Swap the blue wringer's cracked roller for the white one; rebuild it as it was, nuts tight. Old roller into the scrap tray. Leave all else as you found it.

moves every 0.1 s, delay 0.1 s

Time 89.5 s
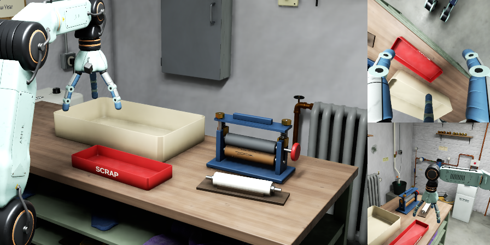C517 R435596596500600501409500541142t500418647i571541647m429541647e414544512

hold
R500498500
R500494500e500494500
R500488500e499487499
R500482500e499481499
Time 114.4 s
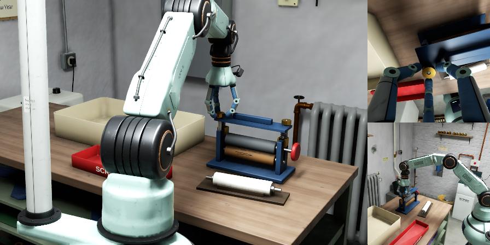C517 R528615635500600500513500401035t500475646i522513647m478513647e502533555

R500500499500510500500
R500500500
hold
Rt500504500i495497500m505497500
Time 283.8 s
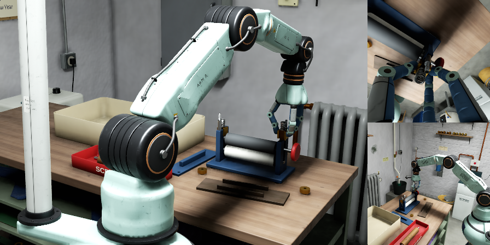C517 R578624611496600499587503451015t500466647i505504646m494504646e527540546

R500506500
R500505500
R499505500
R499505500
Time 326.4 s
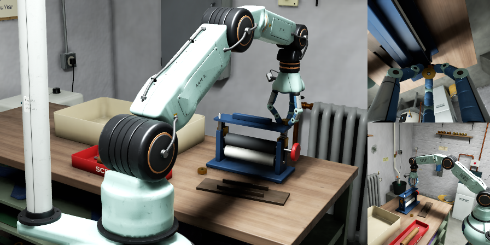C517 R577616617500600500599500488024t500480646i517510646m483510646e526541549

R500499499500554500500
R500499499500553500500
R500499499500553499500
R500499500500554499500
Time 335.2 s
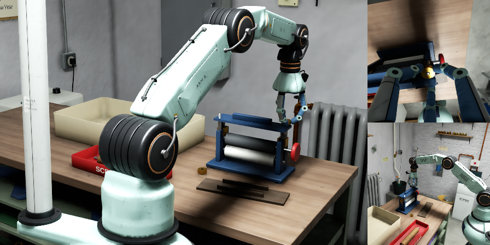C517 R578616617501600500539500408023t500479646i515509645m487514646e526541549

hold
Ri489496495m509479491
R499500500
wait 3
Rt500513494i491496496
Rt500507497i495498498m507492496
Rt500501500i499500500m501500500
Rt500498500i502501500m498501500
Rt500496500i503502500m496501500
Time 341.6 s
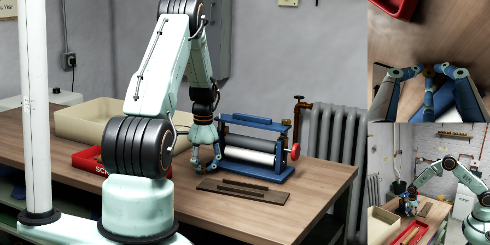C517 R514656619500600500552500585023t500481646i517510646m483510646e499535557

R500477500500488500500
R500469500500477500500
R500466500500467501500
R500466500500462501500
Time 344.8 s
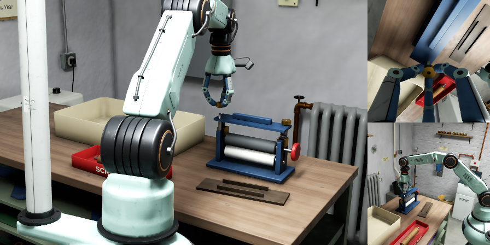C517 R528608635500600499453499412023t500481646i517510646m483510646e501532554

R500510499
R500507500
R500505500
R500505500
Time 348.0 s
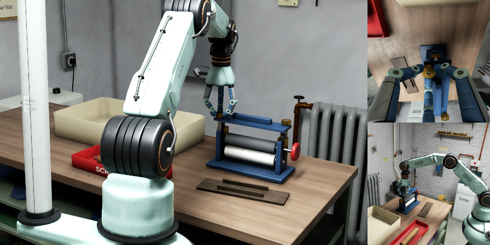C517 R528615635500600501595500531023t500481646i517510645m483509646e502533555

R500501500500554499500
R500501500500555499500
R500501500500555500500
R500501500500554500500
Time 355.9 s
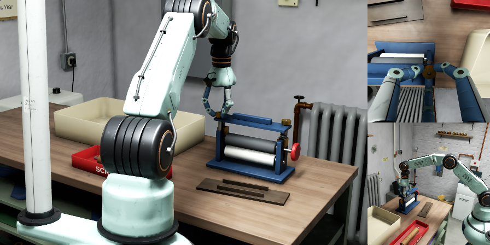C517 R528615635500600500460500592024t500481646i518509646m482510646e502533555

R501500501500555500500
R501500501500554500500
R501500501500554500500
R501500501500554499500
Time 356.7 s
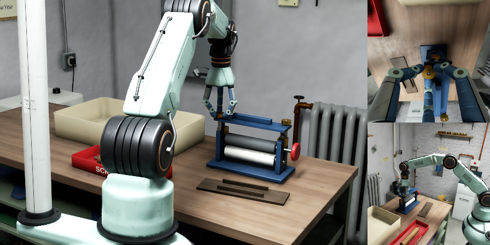C517 R528615635500600500595500532024t500481646i517509646m482509646e502533555

R501500500500555499500
R501500500500555499500
R501500500500555500500
R501500499500554500500
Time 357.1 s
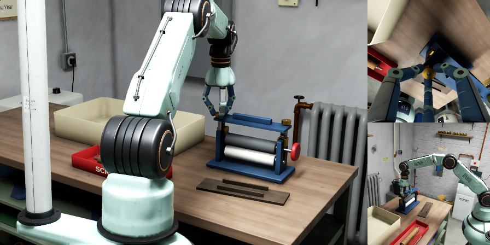C517 R528615635500600500587500452024t500481646i517509645m481509646e502533555

R501500499500554499500
R501500499500554499500
R501499499500554499500
R500500499500542500500i484496493m517492492
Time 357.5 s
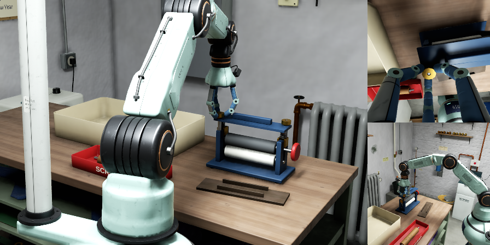C517 R528616635500600500523500403024t500481646i517510645m481509646e502533555

R500500500500519500500
hold
hold
Rt500507497i490498496m511494495
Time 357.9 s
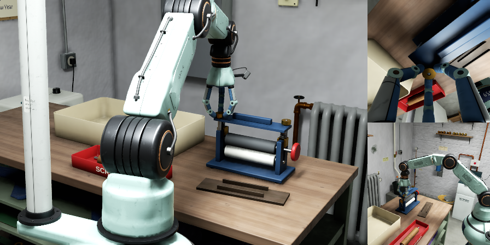C517 R528616636500600500486500401024t500481646i517510646m481510647e502534555

R500500499500498500500t500502499i496499499m504498499
R500500499500492500500t500499500i501500500m499500500
R500500499500483500500t500497500i503502500m497502500
R500500500500467500500t500497500i503502500m497502500
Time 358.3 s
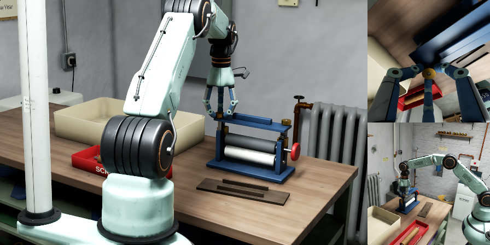C517 R528615635500600500499500400028t500479646i519510646m479510647e502533555

R500500500500453500500
R500500500500447500500t500498500m498501500
R500500500500446500500m499501500
R500500500500446501500t500498500i502501500
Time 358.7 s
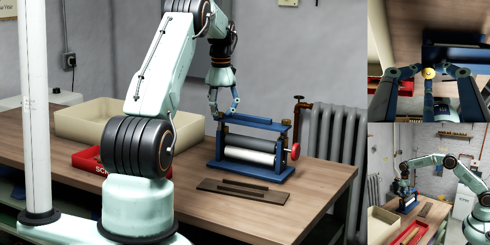C517 R528615635501600500569499427033t500476646i520512646m477512647e502533555

R500500500500446501500
R500500500500446500500i501501501
R500500500500446500500i501500501
R500500500500446501500
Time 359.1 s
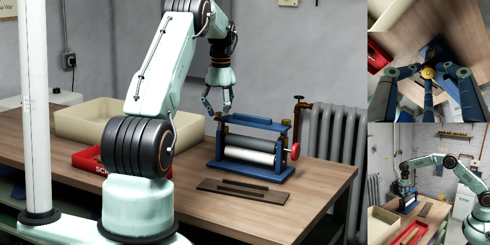C517 R528615635501600500600499491035t500475646i522513646m477512647e502533555

R501500500500446501500
R500500500500447500500
R499500500500446500500
R500500500500446501500
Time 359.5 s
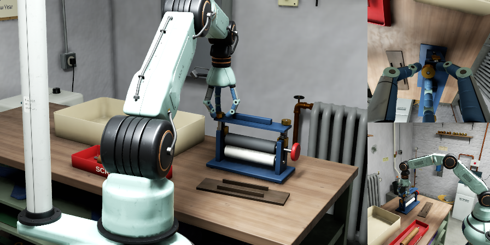C517 R528615635500600501574500567035t500475646i522513647m477512647e502533555

R501500501500446501500m501504500
R501501501500446500500
R500500500500445500500m500501500
R499500499500445500500
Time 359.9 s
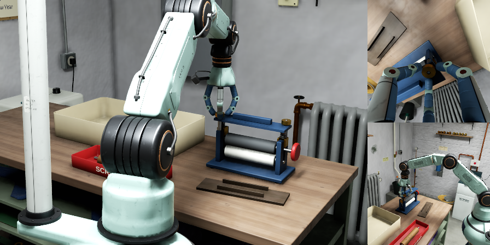C517 R528615635500600500501500600035t500475646i522513647m478513647e502533555

R499500500500445500500
R500500500500445500500
R500500500500446500500
R500500500500446500500
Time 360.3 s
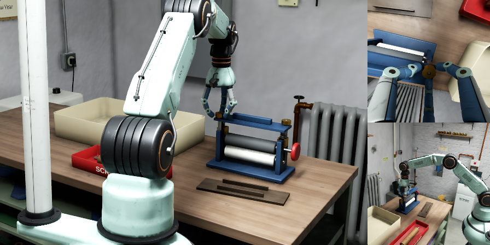C517 R528615635500600500427500568035t500475646i522513647m478513647e502533555

R500500500500446500500
R500500500500446500500
R500500500500446500500
R500500500500446500500
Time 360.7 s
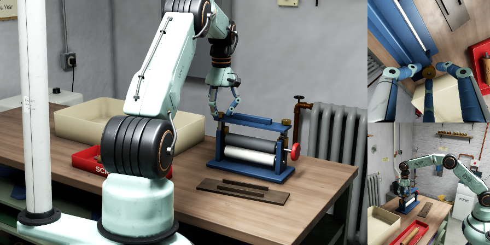C517 R528615635500600500400500492035t500475646i522513647m478513647e502533555

R500500500500445500500
R500500500500446500500
R500500500500450500500
R500500500500468500500
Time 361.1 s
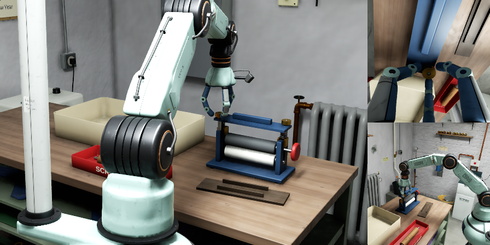C517 R528615635501600500438500421035t500475646i522513647m478513647e502533555

hold
R500500500500499500500
hold
Rt500504501i495498500m504497500
hold
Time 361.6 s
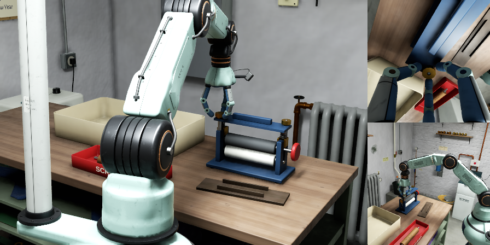C517 R528615635501600500454500411035t500475646i522513647m478513647e502533555

Rt500504500i495497500m505497500
Rt500506500i495497500m505497500
Rt500506500i499499500m501500500
Rt500501499i497498499m502499499
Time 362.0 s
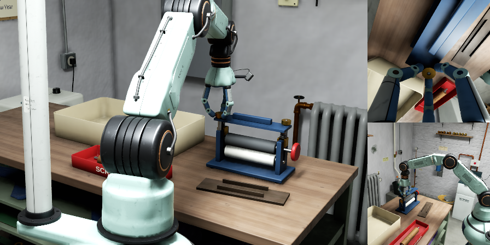C517 R528615635501600500454500411026t500480647i518510648m481511647e502533555

Rt500505497i491495496m509495496
Rt500510494i485491492m515491492
R500500500500501500500t500513494i482490490m518490490
R500500500500509500500
R500499500500519500500
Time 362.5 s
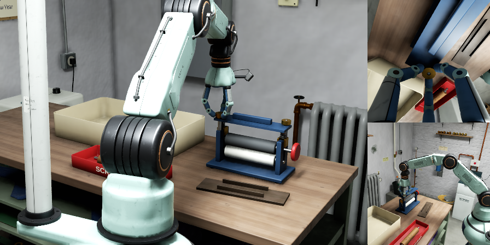C517 R528616635501600500451500413023t500481646i517510647m483510646e502533555

R500499500500534500500m516490491
R500500500500547500500
R500499500500553500500
R500499500500555500500
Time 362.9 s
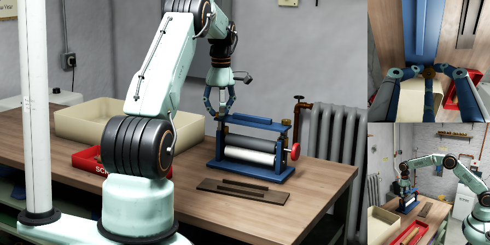C517 R528616635500600500412500453023t500481646i517509647m483510646e502533555

R500500500500555500500
R500499500500554500500
R500499500500554500500
R501500500500554500500
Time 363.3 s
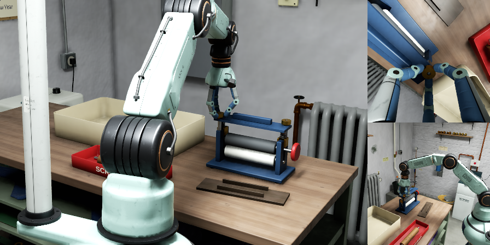C517 R528616635500600500410500543023t500481646i517509647m483510646e502533555

R501499500500554500500
R500499500499554500500
R500500500499554500500
R501499500500554499500
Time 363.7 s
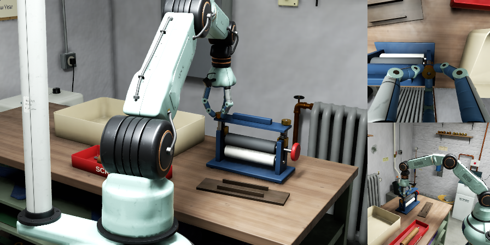C517 R528616635499600500460500592023t500481646i517509647m483510646e502534555

R501499500500555499500
R500500500500555500500
R501499500500553500500
R501499500500554499500
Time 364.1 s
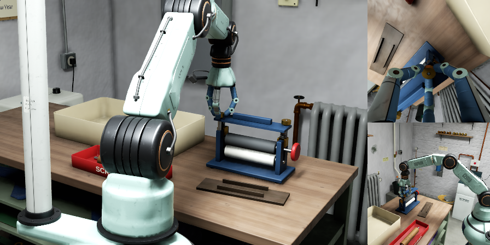C517 R528616635499600500541500591023t500480646i517509647m483510646e502533555

R500500500500554499500t500513494i482492490m515490492
R500499500500555500500
R501499500500554500500
R501500500500554499500
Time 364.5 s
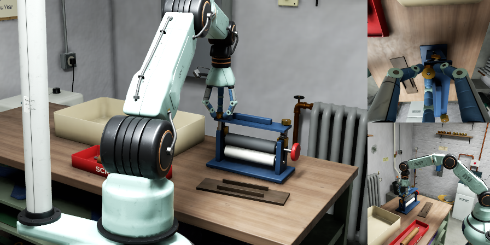C517 R528616635499600500595500532023t500480646i517509646m482509646e502533555

R500499500500555499500
R500499500500555500500
R500499499500554500500
R500499499500553499500
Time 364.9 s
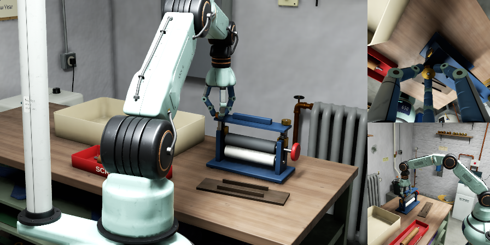C517 R528616635500600500582500443023t500480646i516510646m482509646e502533555

R500499500500555499500
R500499500500554499500
R500499500500554500500i484491491m517492491
R500499500500551500500
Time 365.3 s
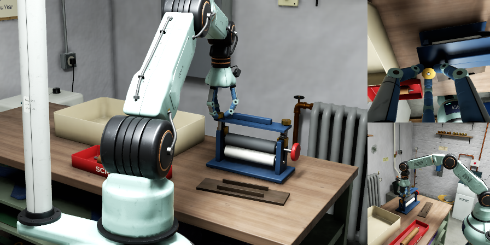C517 R528616635501600500524500403023t500480646i516510646m482509647e502533555

R500499500500531499500
R500499500500510499500
R500499500500502500500
hold
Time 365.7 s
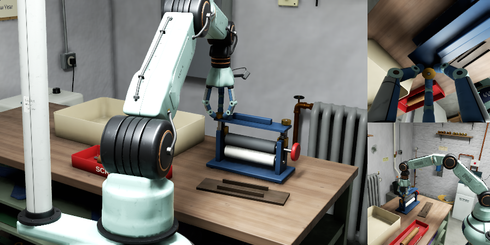C517 R528616635501600500486500401023t500481646i517510646m483510646e502533555

Rt500509496i487493494m512492494
R500499500500499500500t500503499i495498498m504497498
R500499500500497500500t500499500i501500500m499501500
R500499500500492500500t500497500i503501500m497502500
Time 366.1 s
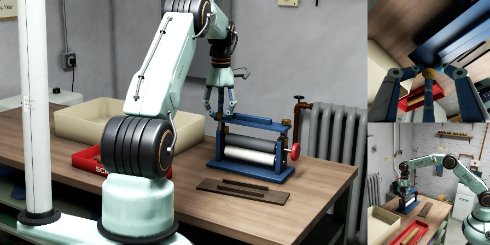C517 R528616635500600500487500401025t500480646i517510647m482510647e502533555

R500500500500484500500t500495500i504502500m496503500
R500500500500468500500m497502500
R500500500500453500500i503502500
R500500499500447500500
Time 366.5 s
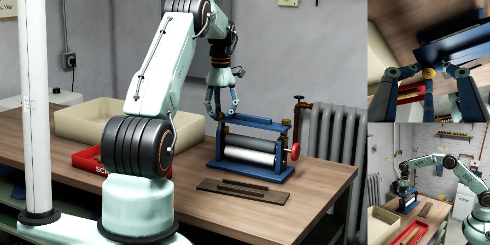C517 R528616635501600500524500403033t500475647i520512647m478513647e502533555

R501501500500446500500
R501501500500446501500
R500500500500446501500t500499500
R500500500500445500500
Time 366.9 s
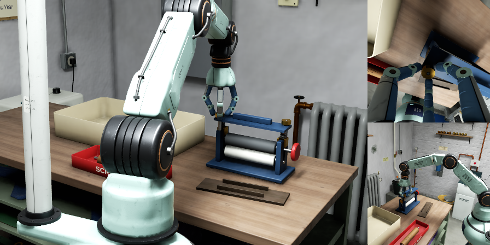C517 R528616635500600501587500451035t500475647i522513647m478513647e502533555

R500500500500445500500
R500500500500445500500
R500500500500447501500
R500500500500446501500
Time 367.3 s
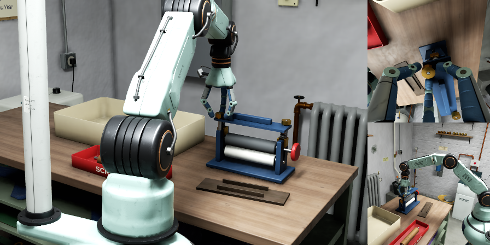C517 R528616635500600501595500532036t500474647i522513647m478513647e502533555

R500500500500446500500
R499500500500445500500
R500500501500445500500
R501502502500445500500
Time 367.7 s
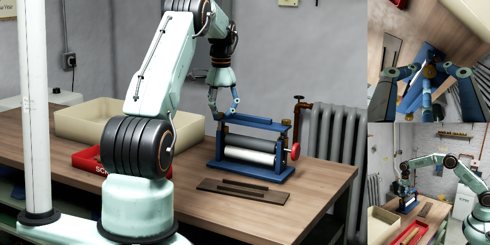C517 R528615635500600501531500595035t500474647i522513647m478512647e502533555

R500501501500445501500
R500499500500446501500
R500499500500445500500
R500500500500447500500
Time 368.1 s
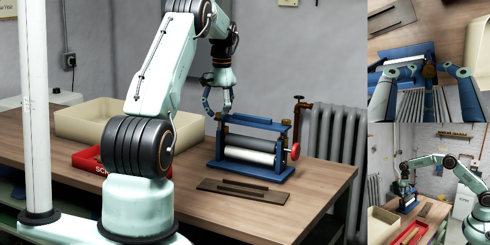C517 R528616635499600500460499592035t500474647i522513647m478513647e502533555

R500500500500445500500
R500500500500446500500
R499500500500445500500
R499500500500445500500
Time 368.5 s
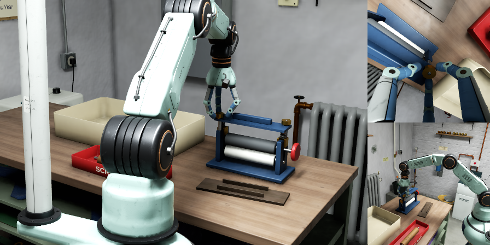C517 R528616635500600500405500533036t500474647i522513647m478513647e502534555

R500500500500446500500
R501500500500445500500
R500500500500446500500
R500500500500446501500
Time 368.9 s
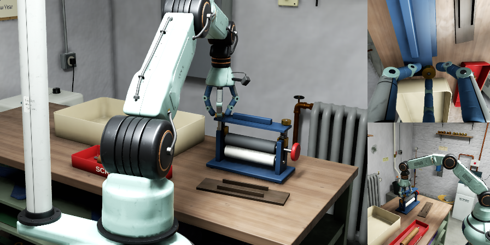C517 R528616635500600499412500452036t500474647i522513647m478513647e502534555

R500499500500450501500
R500500500500469500500
R500500500500489500500
R500500500500498500500
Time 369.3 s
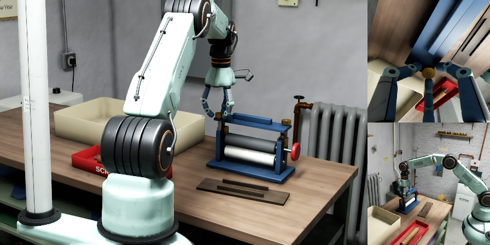C517 R528616635500600499454500411036t500474647i522513647m478513647e502534555

hold
Rt500505500i495497500m505497500
hold
Rt500505500
Rt500505500i495497500m505497500
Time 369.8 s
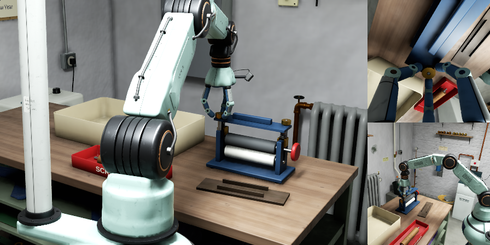C517 R528616635500600499454500411029t500477647i519511647m481511647e502534555

Rt500501500i498499499m502499499
Rt500505497i492496496m508495496
Rt500510495i487492492m514492492
Rt500513493i483490490m518490490
R500499500500502500500t500512495m517491491
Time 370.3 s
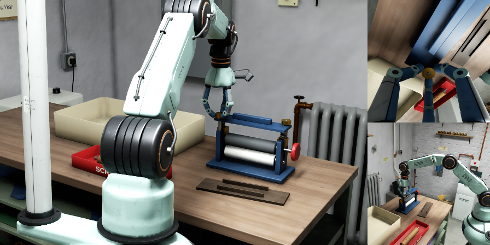C517 R528616635500600499454499411024t500480646i517510646m482510646e502534555

R500499500500509500500i484491492
R500499500500519500500
R501499500500534499500
R501499500500548499500
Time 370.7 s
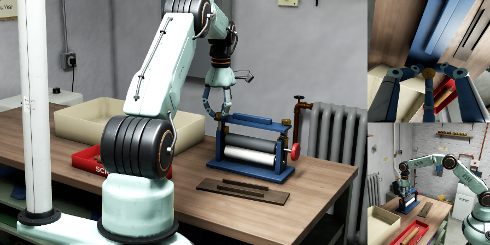C517 R528616635500600499430500429023t500480646i517509646m483511646e502534555

R500499500500553500500
R500499500500555500500
R501499500500554499500i483492491m515489491
R500499500500555499500
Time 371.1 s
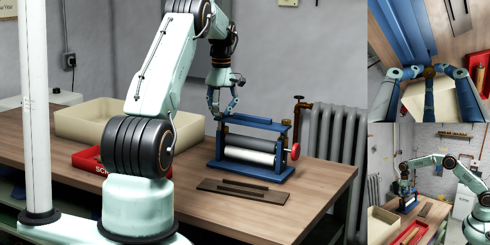C517 R528616635500600499400500493023t500481646i517509646m484511646e502534555

R500499500500554500500
R501499500500554500500
R501499500500554500500
R500499500500554499500
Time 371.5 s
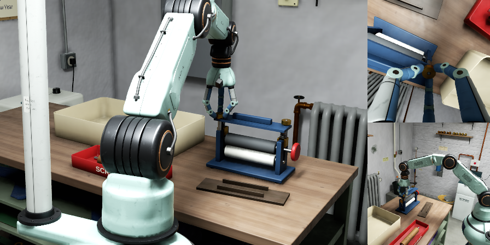C517 R528616635499600499427500569023t500480646i517509646m484510646e502534555

R500499500500554499500
R500499500500554500500
R500499500500554500500
R500499500500555500500
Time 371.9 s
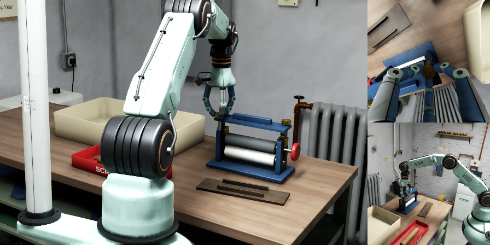C517 R528616635499600500500500600023t500480646i517509646m483510646e502534555

R500499500500555500500
R500499499500554499500
R500499500500555499500
R500499500500555500500
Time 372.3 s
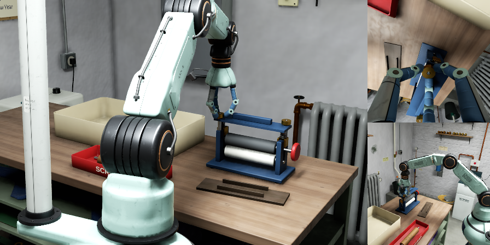C517 R528616635500600500574500567023t500480646i517509646m483510646e502533555

R500499500500554500500
R500499500500555500500t500512494i483494492m514489492
R500499500500555499500
R500499500500554499500i481497492m512485492
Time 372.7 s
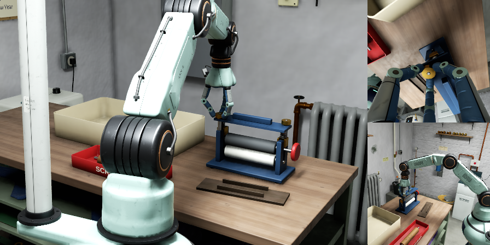C517 R528616635500600500600500490023t500480646i518507646m485513646e502533555

R500499499500554500500i481499492m511483492
R500499498500553500500i481502493m509479491
R500500499500488500500i481505493m508477491
R498500500
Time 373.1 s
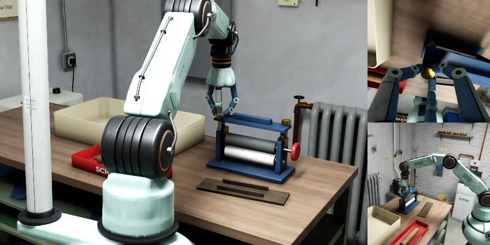C517 R529616636500600501572500431022t500479646i515507645m487516646e502533555

Ri488498494m509478490
Rt500514494i491494495m511479490
hold
R499500500500500500500
hold
Ri492494495
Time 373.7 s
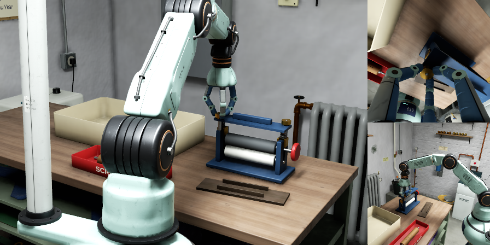C517 R529616636500600501588500452023t500479646i511511645m483512647e502534555

hold
R500500500500500500500i493494496
hold
R499500500
hold
R500500500i494494497
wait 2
Ri495494497
hold
Rt500508497i498497499m507492496
Rt500501500i500501500m501500500
Rt500498500i502501500m498501500
Rt500496500i504502500m496501500
